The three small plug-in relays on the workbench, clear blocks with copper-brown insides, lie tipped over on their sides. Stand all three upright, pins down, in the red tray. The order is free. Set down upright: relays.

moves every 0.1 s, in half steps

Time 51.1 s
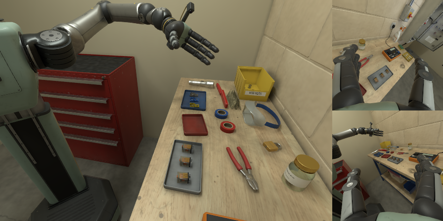C533 R413546258575507566564518425126t500425645i523574647m500574647r477574647e301562256 L526529374543529415421467449126t500576645i523426647m500426647r477426647e430507481

R496498502 L496498502
hold
R496494500 L496498500
R498488500e502488500 Le504492500
R498484502e502482500 Le506486500
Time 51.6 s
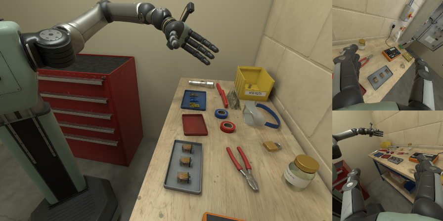C533 R413545258575507566564518425126t500425645i523574647m500574647r477574647e301561256 L526529374543529415421466449126t500576645i523426647m500426647r477426647e430507481

R498480502e500480500 Le506484500
R496478502e500478500 Le506484500
R496472502e502472500 L498500500e506480500
R496466502e502468500 Le508476501
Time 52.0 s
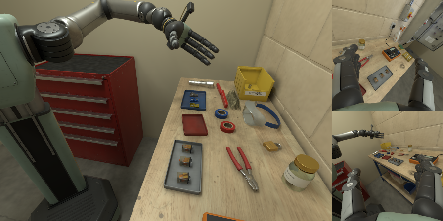C533 R413539258575508566564518425126t500425645i523574647m500574647r477574647e301556256 L526529374543530415421466449126t500576645i523426647m500426647r477426647e431503481

R498466502e502466500 Le506474500
R498462500e502462500 Le506472500
R496460500e502460500 Le508472501
R496458502e500458500 Le510470501
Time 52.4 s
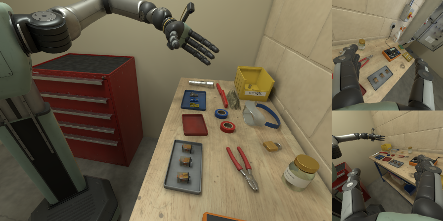C533 R413531258575508566564518425126t500425645i523574647m500574647r477574647e301548256 L526529374543529415421467449126t500576645i523426647m500426647r477426647e432497482

R498458502e500456500 Le510468499
R496454502e502456500 Le512468499
R496454500e502456500 Le512468499
R498454500e502456500 Le512468499
